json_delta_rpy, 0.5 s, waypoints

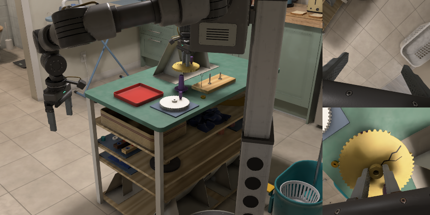R 276 -599 151, 0 0 -100, 68 -73 0, 27. L 558 299 234, 0 0 -100, 0 100 0, 110. Base. Camera -56 1351 846, 21 -87 -44, -97 -23 -1

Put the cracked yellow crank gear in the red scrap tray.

{"right": {"position": {"x": 174.6, "y": 116.9, "z": -8.8}, "rotation": {"roll": -0.1, "pitch": 0.0, "yaw": 0.0}, "grip": 0.00}, "left": {"position": {"x": 0.0, "y": 0.3, "z": -0.2}, "rotation": {"roll": -0.1, "pitch": 0.0, "yaw": 0.0}}, "base": {"forward": -0.1, "left": 0.0, "turn_left": 0.0}}
